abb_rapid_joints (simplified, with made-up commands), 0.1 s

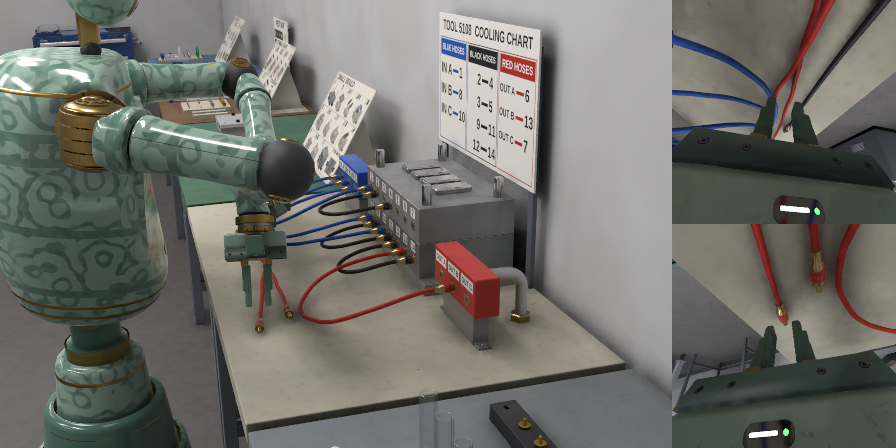R joints 88 32 -113 126 -145 120 -23, 303 -199 54, -8 -43 -90, 98 -18 0, 23. L joints 96 20 -117 113 -135 110 -32, 369 152 61, 0 42 -91, -100 1 0, 23. Torso joints 357. Base. Camera 129 -1578 656, 22 92 -32, 97 -24 -4
T_ROB_R: MoveAbsJ [88.2,31.7,-112.9,125.7,-144.7,119.9,-22.7], v10, fine, tool0;
T_ROB_R: g_MoveTo 23.5;
T_ROB_L: MoveAbsJ [96.2,20.5,-116.5,112.6,-134.6,109.8,-31.8], v10, fine, tool0;
T_ROB_L: g_MoveTo 23.4;
Set_torso [357.1];
Set_base [0.0,0.0,0.0];

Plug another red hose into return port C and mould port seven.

T_ROB_R: MoveAbsJ [85.0,31.6,-114.9,123.5,-147.4,117.1,-21.7], v200, fine, tool0;
T_ROB_L: MoveAbsJ [96.3,20.6,-116.5,112.6,-134.5,109.8,-31.9], v10, fine, tool0;
Set_base [-0.2,0.1,0.0];
